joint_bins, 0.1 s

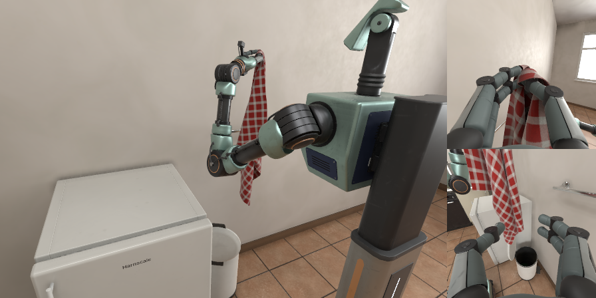R joints -5 45 111 118 -54 18, 485 -191 1029, 40 91 -13, 92 -40 0, 55, tips 0 -37 145, 12 36 147, -12 35 147. L joints 46 15 125 73 -60 86, 510 86 1437, 48 -82 30, -86 -51 0, 0, tips 0 3 146, 12 -8 148, -12 -4 147. Torso joints 708. Camera -394 687 1419, 83 -43 -35, -44 -90 4

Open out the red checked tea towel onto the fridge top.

128 115 118 119 119 121 112 128 128 128 128 128 128 128 128 128 132 125 126 126 125 129 0 128 128 128 128 128 128 128 128 128 128
